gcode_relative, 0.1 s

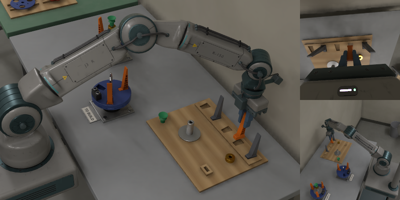R 697 -203 106, 0 0 -100, 1 -100 0, 16. Base. Camera -85 -939 1113, 38 64 -67, 88 -48 4

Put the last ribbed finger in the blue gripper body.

G91 G1 X-8.1 Y9.2 Z21.9 A0.0 B-0.1 C3.2 S0.0
